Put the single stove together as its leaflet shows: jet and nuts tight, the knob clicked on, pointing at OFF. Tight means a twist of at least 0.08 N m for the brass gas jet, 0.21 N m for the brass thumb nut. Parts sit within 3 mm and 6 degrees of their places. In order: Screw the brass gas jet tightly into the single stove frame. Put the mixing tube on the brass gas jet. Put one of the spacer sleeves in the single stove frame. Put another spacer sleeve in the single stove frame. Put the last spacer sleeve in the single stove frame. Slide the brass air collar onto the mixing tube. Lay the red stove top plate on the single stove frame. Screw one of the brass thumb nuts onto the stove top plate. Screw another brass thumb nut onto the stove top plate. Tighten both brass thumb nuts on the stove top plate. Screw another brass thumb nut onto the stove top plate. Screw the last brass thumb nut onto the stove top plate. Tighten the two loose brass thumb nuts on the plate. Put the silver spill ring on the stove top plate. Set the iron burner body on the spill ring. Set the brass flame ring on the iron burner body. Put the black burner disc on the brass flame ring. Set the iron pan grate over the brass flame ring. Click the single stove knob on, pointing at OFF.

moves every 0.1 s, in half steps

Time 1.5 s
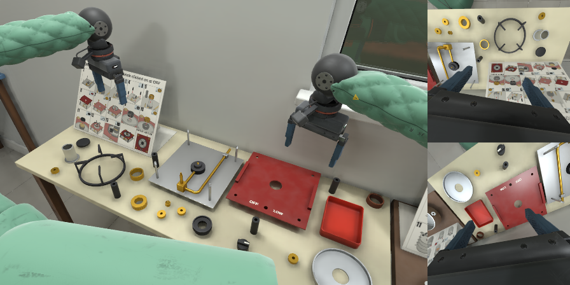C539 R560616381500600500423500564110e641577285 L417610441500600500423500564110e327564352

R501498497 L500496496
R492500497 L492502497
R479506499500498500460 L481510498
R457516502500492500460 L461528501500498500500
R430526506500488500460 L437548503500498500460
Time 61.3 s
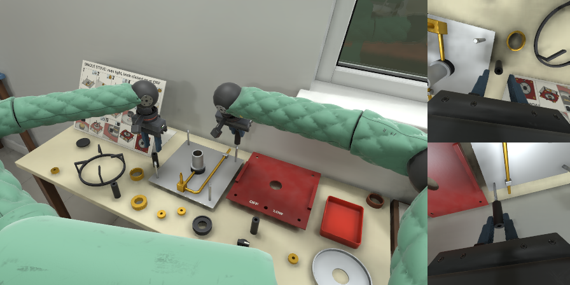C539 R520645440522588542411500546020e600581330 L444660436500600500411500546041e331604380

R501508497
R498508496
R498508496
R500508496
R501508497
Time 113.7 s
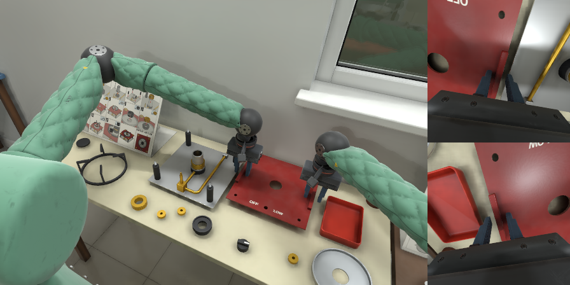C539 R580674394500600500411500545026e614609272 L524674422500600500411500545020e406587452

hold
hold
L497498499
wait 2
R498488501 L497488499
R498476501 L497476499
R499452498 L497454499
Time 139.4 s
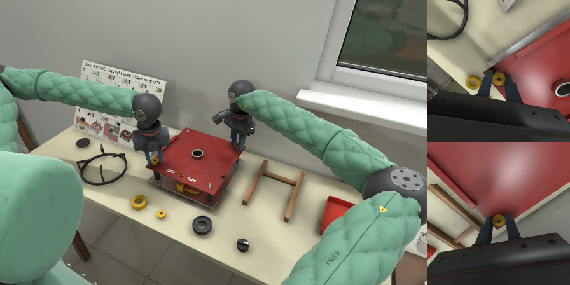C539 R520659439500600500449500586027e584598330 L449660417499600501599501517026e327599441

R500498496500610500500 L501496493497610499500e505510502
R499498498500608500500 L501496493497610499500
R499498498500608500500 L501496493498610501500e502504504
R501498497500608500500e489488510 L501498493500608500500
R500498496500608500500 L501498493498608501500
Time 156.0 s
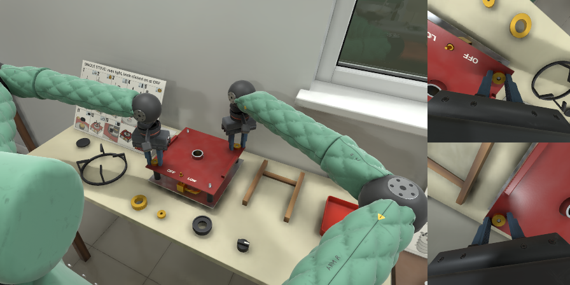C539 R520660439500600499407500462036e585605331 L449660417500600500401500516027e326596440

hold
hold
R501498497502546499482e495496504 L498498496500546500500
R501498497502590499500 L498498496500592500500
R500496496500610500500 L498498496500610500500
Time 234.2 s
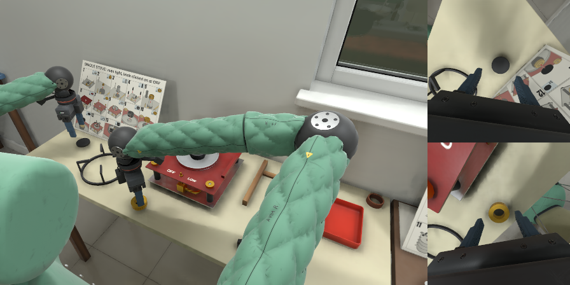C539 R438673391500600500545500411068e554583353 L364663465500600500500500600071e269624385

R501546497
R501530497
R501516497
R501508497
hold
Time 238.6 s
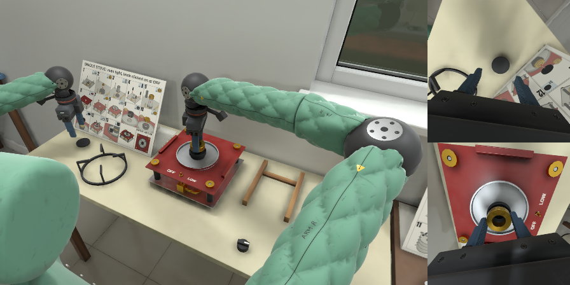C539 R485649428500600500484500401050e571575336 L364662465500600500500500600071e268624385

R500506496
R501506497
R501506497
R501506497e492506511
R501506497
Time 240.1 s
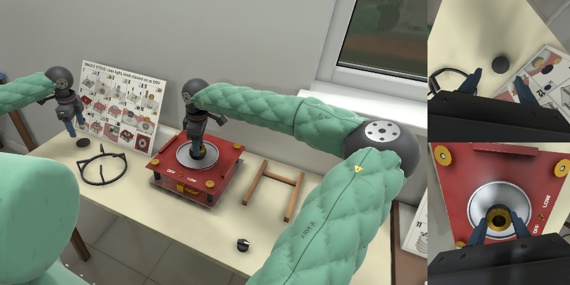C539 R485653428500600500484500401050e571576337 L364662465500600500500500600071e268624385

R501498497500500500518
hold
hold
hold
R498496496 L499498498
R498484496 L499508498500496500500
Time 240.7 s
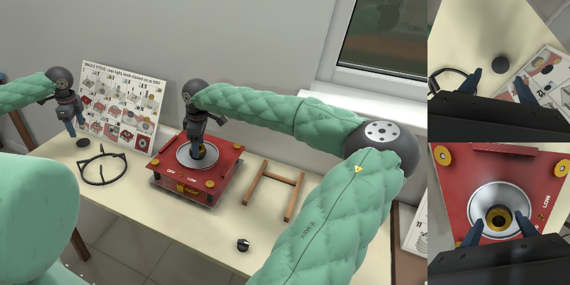C539 R485653428500600500484500401068e571577337 L364663465500600500500500600071e268624385

R503468492 L500522500500490500500
R514456469 L499542503500482500500
R527452439500502500500 L499556503502478499500
R542464410501506502500 L498556501502484499500
R549480393500508500460 L500546500500492500500e503502507
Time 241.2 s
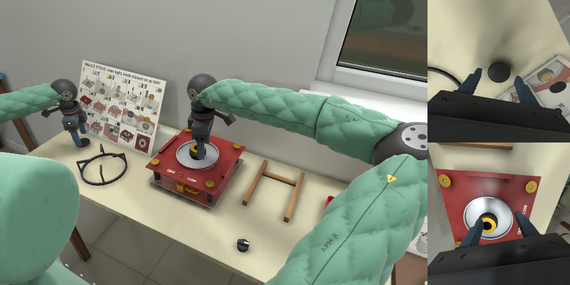C539 R492644414500600501481501402068e578571326 L364676467500600500486500599071e268623384

R554492384498510501460 L499534498
R551498388498510501460 L499518498500500500476
R551498388498508501474 L499506498
R553498382500508500500
R552498385500508500500e546500401
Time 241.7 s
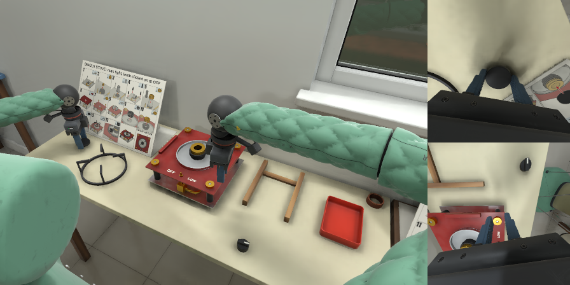C539 R506644384500600501473501404026e595569299 L364680466500600500485500599053e268623384

R552500385497508499500e543502398
R551510388497508499500e541514399
R549526393498508501500e539526400
R542544410498508501500
R529558434498506501500
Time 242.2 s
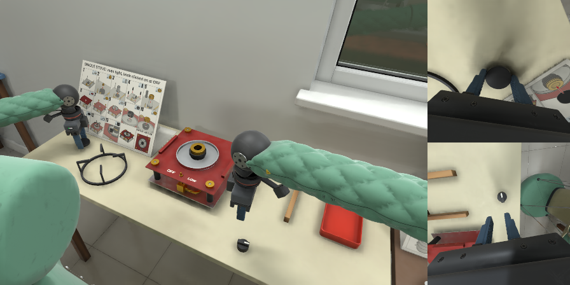C539 R518651357500600500466500406026e606573271 L364680466500600500485500599053e268623384

R517562461499504498500
R509556481
R503538492500502500500
R500522496
R500508496
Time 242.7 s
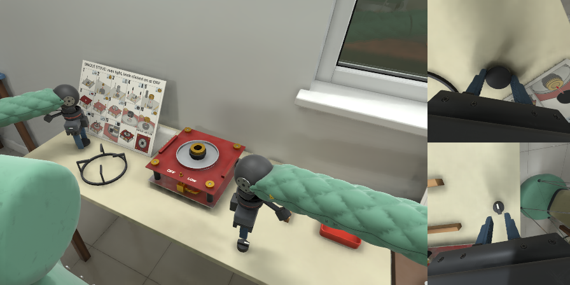C539 R520662354500600500464500407026e609581268 L364680467500600500485500599053e268623384

hold
R501498497
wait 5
L499494498
hold
hold
hold
L501482497
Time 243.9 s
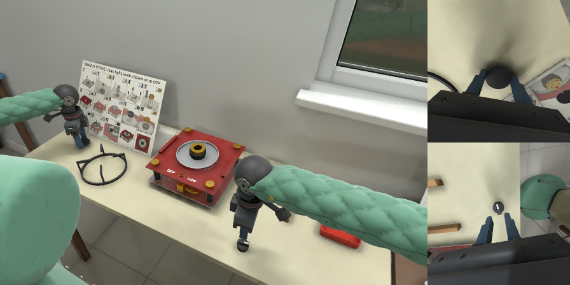C539 R520662354500600500464500407026e609581268 L364680467500600500485500599053e268623384

L507466497
L526444490502498499500
L549428482500494500500
L575432472500484500500
L598446465500474500500e544494570
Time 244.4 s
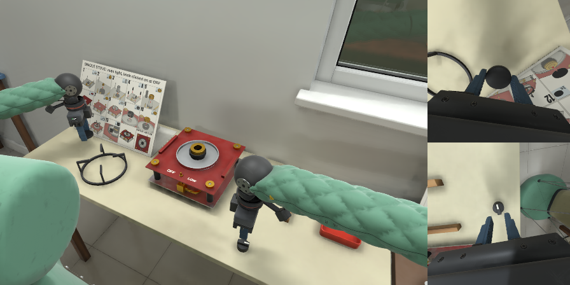C539 R520662354500600500464500407026e609581268 L371668464500600500482500598053e271622390

L612460461500470500500e553496579
L612470461500472500500
L613472458500474500500
L613474458500476500500
L616472459499476498500
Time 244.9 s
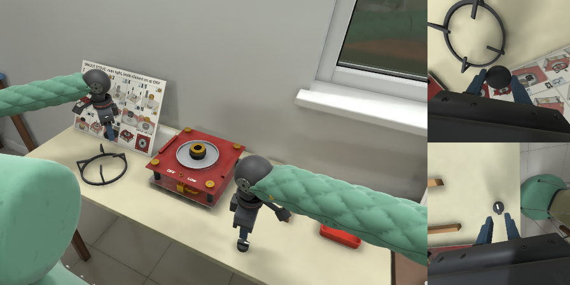C539 R520662354500600500464500407026e609581268 L404659454499600500455499589053e286619411

L616472459499474498500
L616472459500474500500
L614472460500474500500e600474581
L616474459499474498500
L612472461501474497500
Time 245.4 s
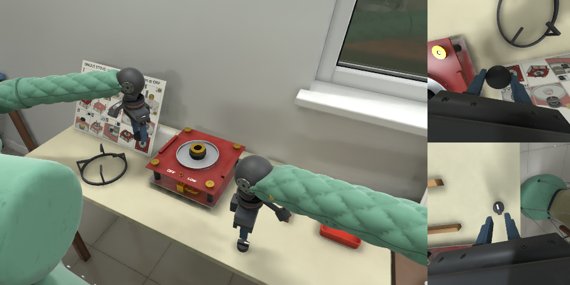C539 R520663354500600500465500407026e609581268 L435653444499600500435500576053e311613433

L613472458502474499500
L613472458500476500500
L612474461499476498500e620474554
L614474460499474498500e624468548
L602478463500474500500e615474539
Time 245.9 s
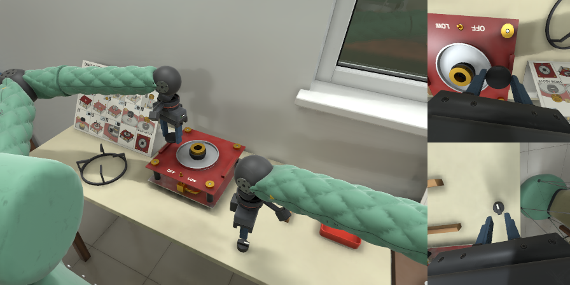C539 R520662354500600500464500407026e609580268 L465647434500600500419500558053e341605448

L590482467502474499500e602478529
L571486473502482499500
L554492479500490500500
L535502486
R499498498 L520504491
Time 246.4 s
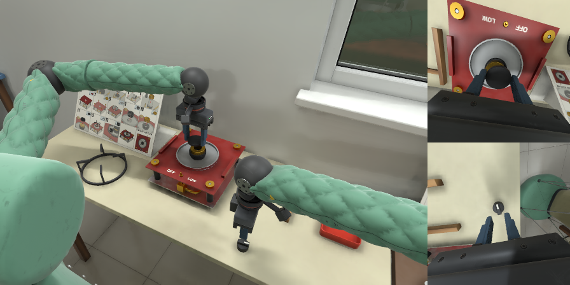C539 R520662354500600500465500407026e609580269 L484645428499600500411499546053e361601453

L506500495
hold
L499496498
hold
hold
L501496497
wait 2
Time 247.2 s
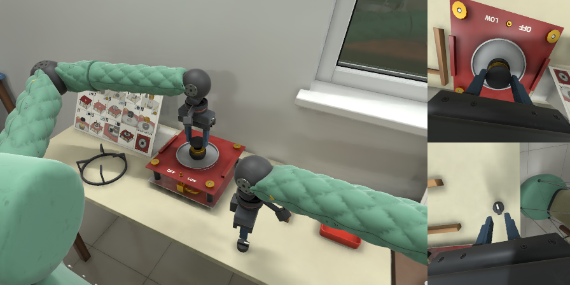C539 R520662354500600500464500407026e609580268 L485646428499600500411499546053e362601454

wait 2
L501498497
L500502496
L500506496501500497500
L498506496
L499508498
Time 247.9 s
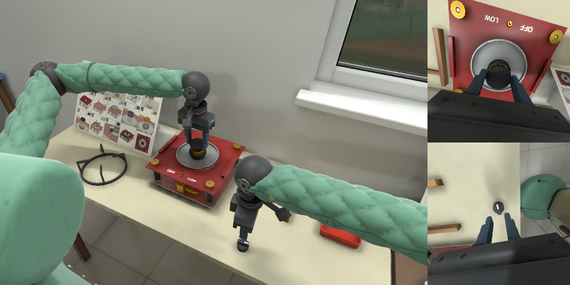C539 R520662354500600500464500407026e609580268 L484648427500600500411500546053e362602454

L499508498
L501508497
L501506497
L501506497
L499506498
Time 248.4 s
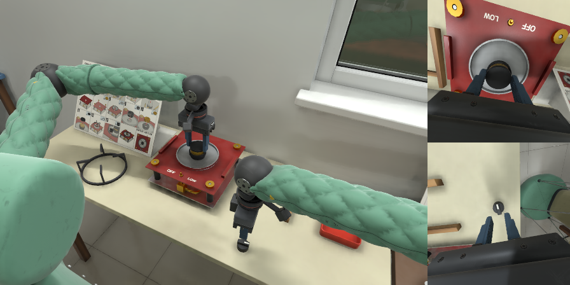C539 R520662354500600500464500407026e609580268 L485651427500600500411500546053e362604454

L499506498
hold
L501496497
hold
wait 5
L498498496500500500519
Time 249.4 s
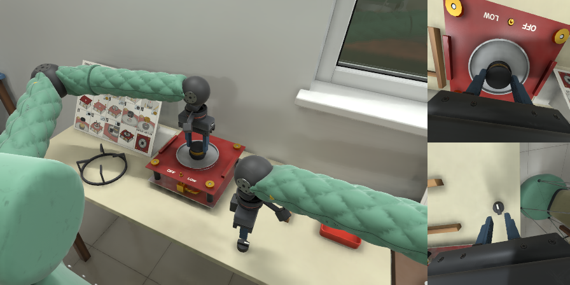C539 R520662354500600500464500407026e609580268 L485651427500600500411500546053e362604454

hold
hold
L501498497
L501496497
L501482497
L495466498
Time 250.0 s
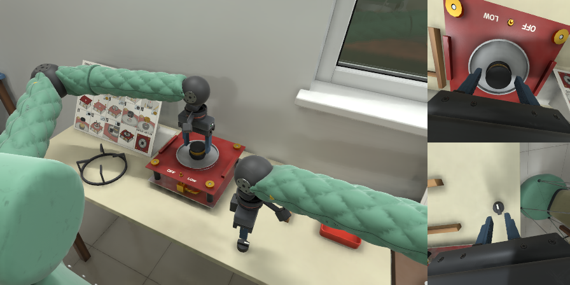C539 R520662354500600500464500407026e609580268 L484650427500600500411500546072e362604454

L465454501500506500500
L430452506500514500460
L399466510500526500460
L380482512501536502460e389514466
L374492513501538502471e380516457
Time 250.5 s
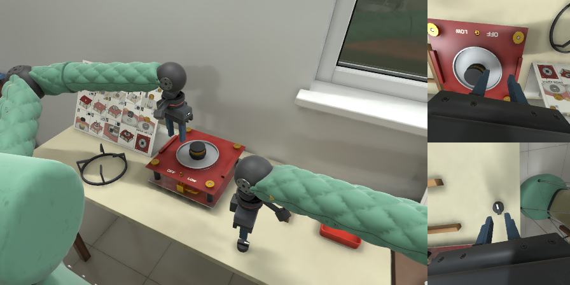C539 R520662354500600500465500407026e609581268 L464642430500600500421500561032e341604448

L378496513500536500500
L378498513500536500500
L374500513501536502500
L374508513499538503500
L380518512499538503500
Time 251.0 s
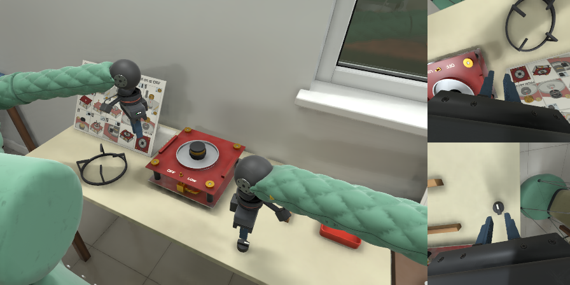C539 R520662354500600500464500407026e609581268 L430642433501600500447500585022e307612430

L403540510501532502500
L426558508501526502500
L458562504501518502500
L480556500500512500500
L493538499500506500500
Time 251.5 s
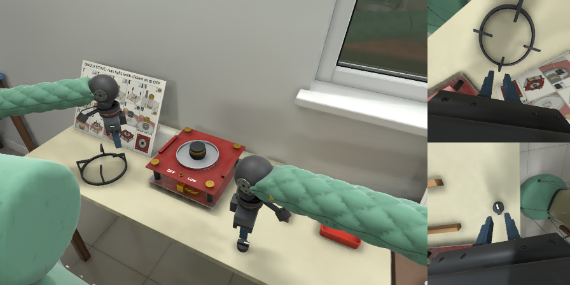C539 R520662354500600500464500407026e609581268 L414657436500600500466500594022e290618415

L496522497
L499508498
hold
L501496497
hold
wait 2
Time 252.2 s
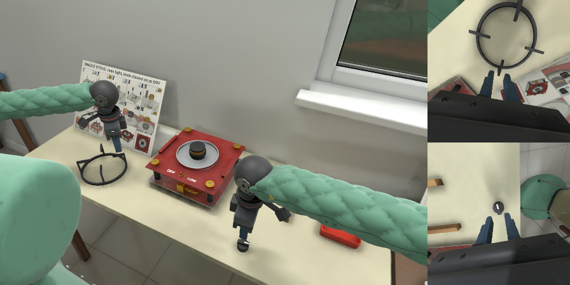C539 R520662354500600500465500407026e609581268 L413660436500600500467500594022e289618415

L504508500500504500500
L508524503500506500500
L508544503
L505558502
L502560499
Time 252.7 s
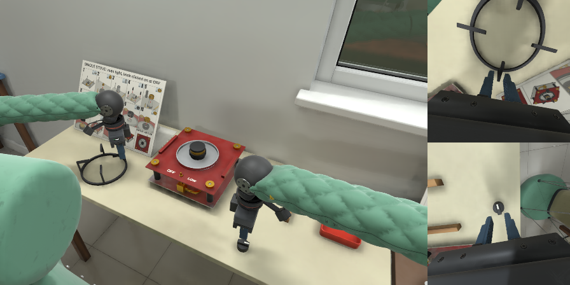C539 R520662354500600500464500407026e609581268 L415671437500600500469500595022e290619416

L499550498
L499530498502502499500
L501518497
L501506497
hold
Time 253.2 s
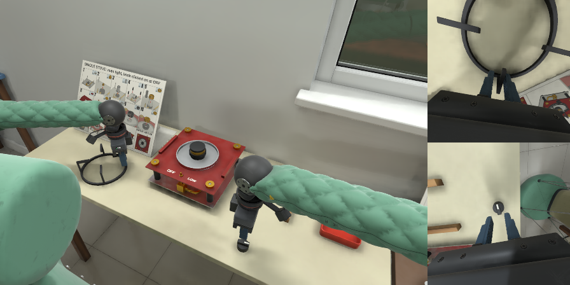C539 R520662354500600500464500407026e609581268 L415678437500600500470500595022e290619415

hold
L501496497500500500478
hold
hold
L499498498
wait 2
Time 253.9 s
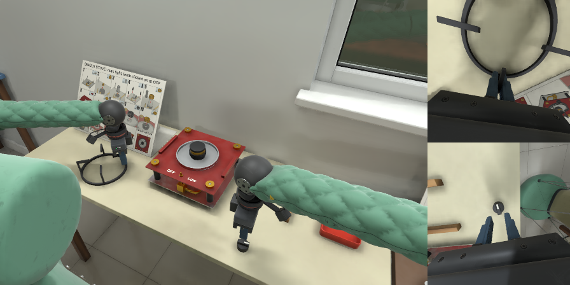C539 R520662354500600500464500407026e609581268 L415678437500600500470500595006e290619415

L499484498
L501466497
L503434496
L507404497
L527390496
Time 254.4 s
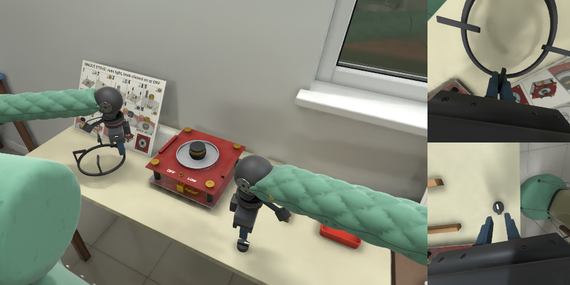C539 R520662354500600500464500407026e609581268 L416663437501600500470500595006e291618416

Re501506506 L548392495e559478556
L575412496
L601424495501500502500
L617452491
L622472492e629472581
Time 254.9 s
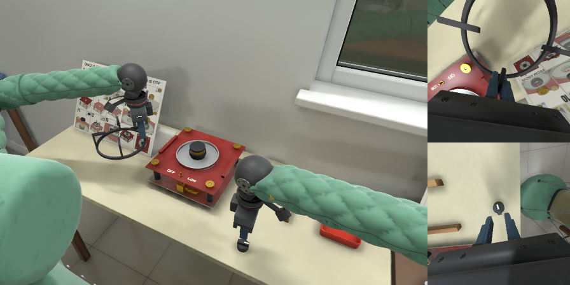C539 R520663354500600500464500407026e609581268 L440646436500600500470500595006e313611434

L619482491498500501500e630470570
L619482491
L622484492
L622482492
L622482492e638478539
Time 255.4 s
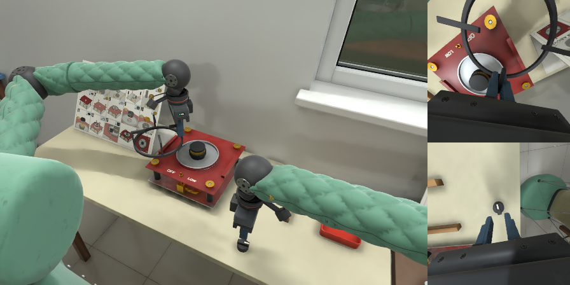C539 R520662354500600500464500407026e609581268 L473642434500600499470501595006e346605450

L617484491501500502500e627478531
L609486493e619484524
L596490493e607492516
L574494494e587498510
L559498494e570500507
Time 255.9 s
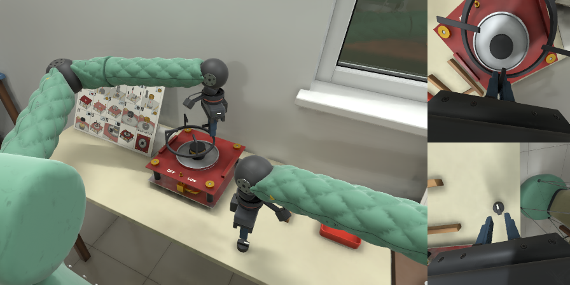C539 R520662354500600500465500407026e609581269 L498640433499600500469500595006e374600455

L539502497
L519506498
hold
L499498498
hold
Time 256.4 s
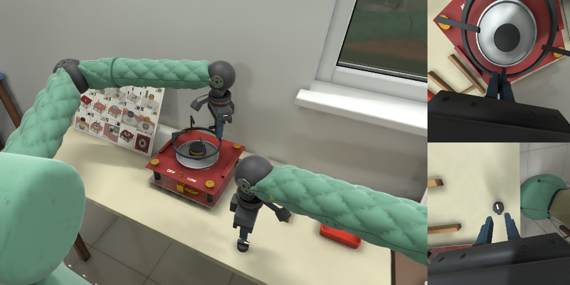C539 R520662354500600500464500407026e609581268 L503642433500600500470500595006e379600456

L501494497499500503500
hold
hold
L498496496
hold
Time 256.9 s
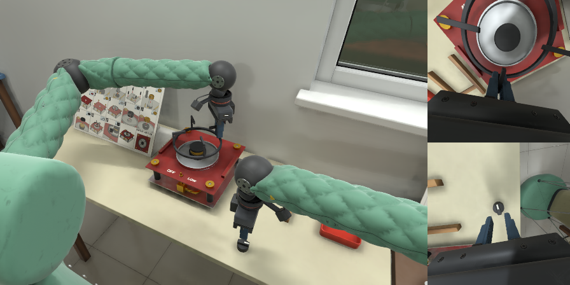C539 R520662354500600500464500407026e609581268 L503642433499600499470500595006e380600456

hold
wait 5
L497508499
L496522502
L496534502500500500500
L497536499
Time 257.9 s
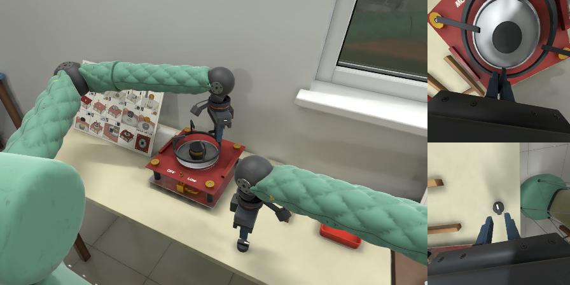C539 R520662354500600500464500407026e609581268 L502648434500600500470500595006e379603456

L496530497
L499518498
L499506498
hold
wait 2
L501498497
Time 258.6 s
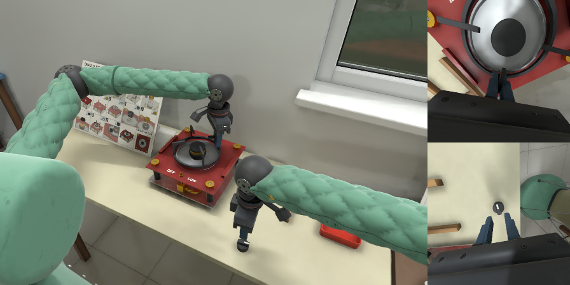C539 R520662354500600500464500407026e609581268 L502652434500600500470500595006e378606456

L501502497
L498504496e507502501
L498504496e507502501
L499504498501500502500e512506501
L499508498e510508502
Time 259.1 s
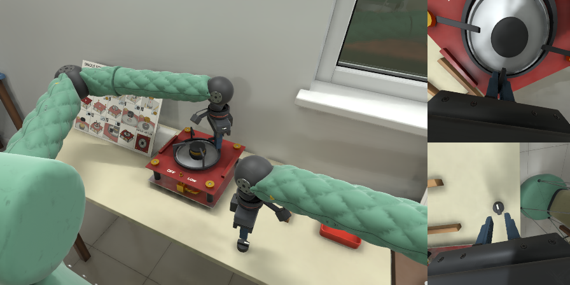C539 R520662354500600500464500407026e609581268 L502655434500600500470500595006e378606456

L499508498
L499506498
L498506496
L498506496
L499494498
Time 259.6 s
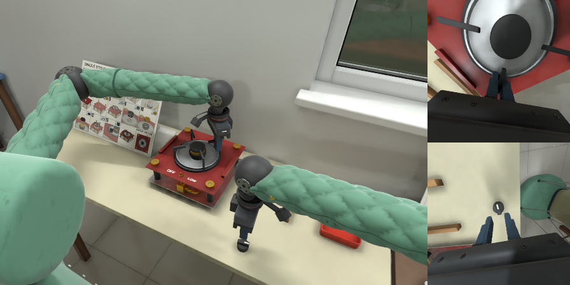C539 R520662354500600500464500407026e609581269 L502657434500600500470500595006e378607457

hold
hold
hold
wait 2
L498496496
L498498496500500500516
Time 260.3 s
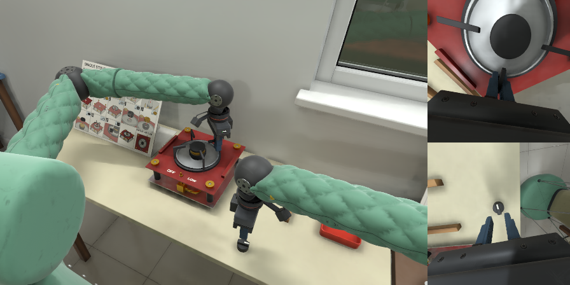C539 R520662354500600500464500407026e609581268 L502657434500600500470500595006e378607457

hold
hold
L499498498
hold
hold
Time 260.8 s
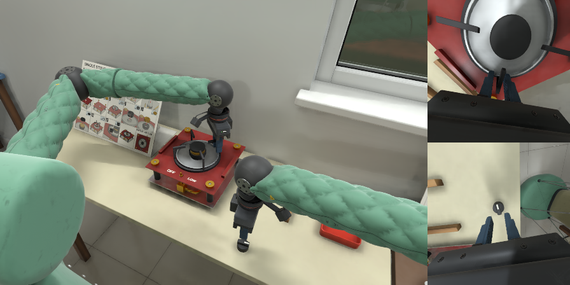C539 R520662354500600500464500407026e609581269 L502657434500600500469500595022e378607457

R499500498 L499496498
R499508498 L499486498
R499520498500498500500 L499468498
R499538498500496500500 L497444499
R500550500500496500500 L490424507
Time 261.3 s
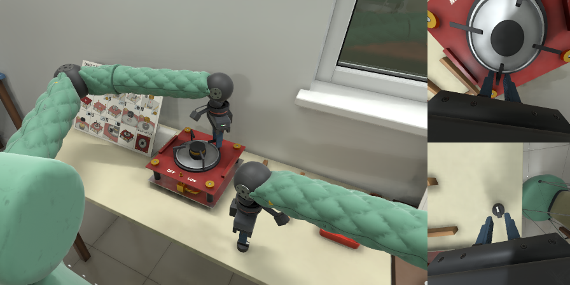C539 R520667354500600500466500406026e610583270 L502651434500600500470500595022e378605456

R500550500 L469418528500498500500e473472495
R499542498 L445428552500496500500e450478492
R499528498 L428444567500494500500e434494491
R499516498502498499481 L421458572500494500500e433500489
L421466572501494502500e435504488
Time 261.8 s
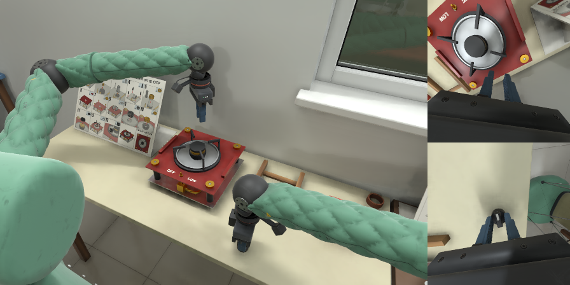C539 R520678354500600500467500405022e610589273 L485634450500600500465500594022e363600454

R499500498500500500500 L424466573501494502500e437506488
L431472565500496500500e450504488
L440476555500496500500
L452480544
L462484533503498501500
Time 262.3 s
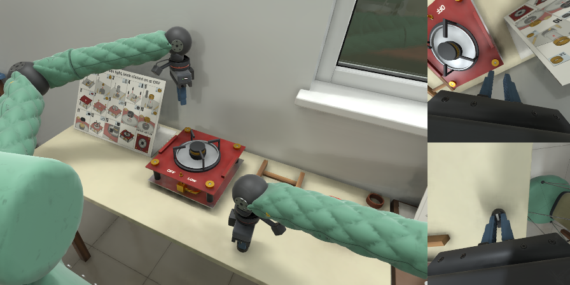C539 R520678354500600500467500406011e611589273 L469628465500600499462501593022e347601450

L476488520503498501500
L487490510
L494494505
hold
hold
hold
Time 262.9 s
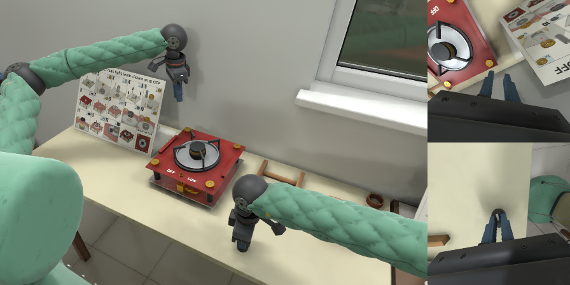C539 R520678354500600500467500406011e611589273 L465627469500600500461500592022e344601449

R499484498
R496468500
R484454503500496500500e491474513
R471448509500488500500
R466458512500464500500
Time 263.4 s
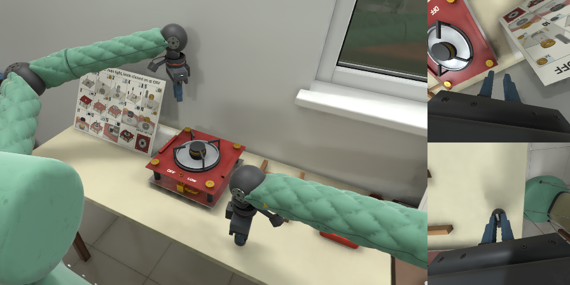C539 R518671355500600500469500405011e609584275 L466627468500600500461500592022e344601449

R468470511500442500500
R467478509500434500500e487498539
R463478511501430502500e486498542
R456480514501428502500e484500550
R455480517500432500500
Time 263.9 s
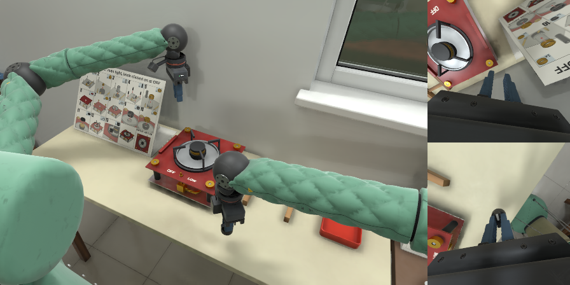C539 R507663359500600500530500405011e605581285 L466627468500600500461500592022e344601449

R454480519500430500500
R455480521500432500500
R454482524501430502500
R456480529503430501500e477506555
R460482532502432499500e475504556
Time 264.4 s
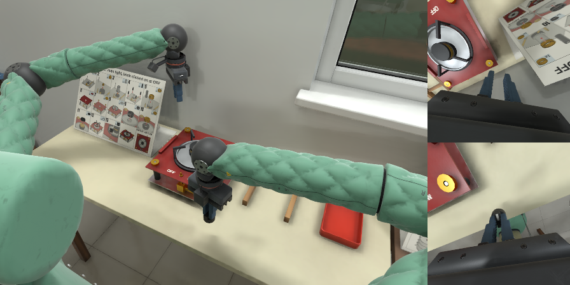C539 R495659366500600500582500443011e599582300 L466627469500600500461500592022e344601449

R462480536500432500500e475510556
R461480540500430500500e476518558
R465480543501430502500e476518553
R467482548501430502500e474514552
R467482553500430500500e471516556
